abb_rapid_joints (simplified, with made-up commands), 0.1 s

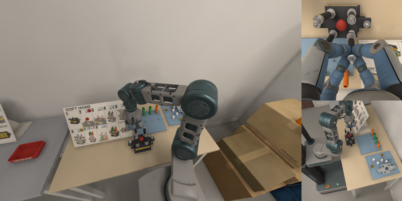R joints 19 -73 -4 115 0 69 6, 396 185 212, 0 0 -100, 68 74 0, 9, tips 0 -15 156, 14 0 157, 0 14 157, -14 0 157. Torso joints 588. Base. Camera 23 149 748, 74 -13 -67, -17 -99 0
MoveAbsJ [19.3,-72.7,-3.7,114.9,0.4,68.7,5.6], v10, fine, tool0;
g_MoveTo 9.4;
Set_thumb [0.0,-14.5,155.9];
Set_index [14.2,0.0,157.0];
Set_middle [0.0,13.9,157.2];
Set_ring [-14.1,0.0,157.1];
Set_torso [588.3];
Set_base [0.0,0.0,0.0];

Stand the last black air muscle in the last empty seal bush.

MoveAbsJ [19.8,-73.3,-4.3,116.2,0.3,66.9,5.7], v60, fine, tool0;
g_MoveTo 0.0;
Set_thumb [0.0,2.3,146.4];
Set_index [-14.3,0.0,137.7];
Set_middle [0.0,-14.5,138.6];
Set_ring [14.5,0.0,137.9];
